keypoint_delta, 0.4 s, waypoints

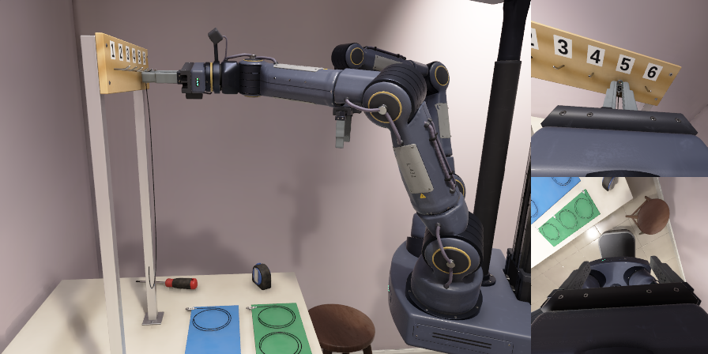R 219 162 1094, 0 100 0, 34 0 94, 110. L -250 -4 871, -100 0 -10, -10 -18 98, 10. Camera 1395, 0 24 97, 100 -1 0

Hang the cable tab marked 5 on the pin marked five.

R501500500499501499499501499 L501500500498497521502504481
